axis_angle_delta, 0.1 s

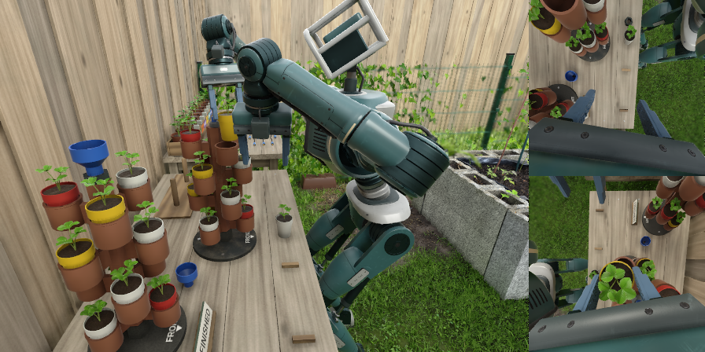R 399 171 435, -8 30 -95, 97 26 0, 55. L 313 346 376, -4 -26 -97, -98 18 0, 74. Base. Camera 341 955 611, -4 -91 -41, -100 5 -2

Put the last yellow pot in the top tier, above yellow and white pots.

right position: 0.9 0.7 -0.2; rotation: 0.56 -0.82 -0.13 0.5; gripper: 5.3
left position: 0.0 -0.1 0.0
base: 0.0 0.0 0.0
